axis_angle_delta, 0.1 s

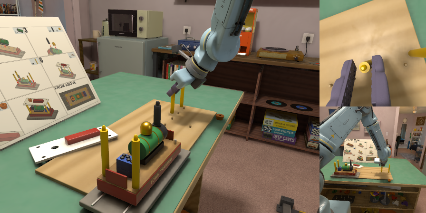R 587 -298 83, 62 -7 -78, -12 -99 0, 22. Camera 326 352 295, 40 -84 -36, -89 -45 4

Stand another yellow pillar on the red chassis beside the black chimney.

position: 0.2 0.2 -0.4
